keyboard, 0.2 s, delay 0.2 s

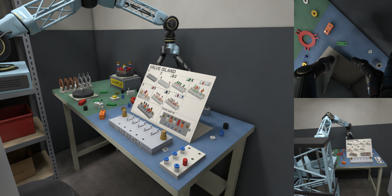R 133 238 1087, 1 100 0, 98 -1 -21, 43, tips 0 -34 176, 30 122 159, 0 32 178, -30 125 157. Base. Camera 443, 0 35 94, 100 0 0

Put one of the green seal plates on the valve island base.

> f46
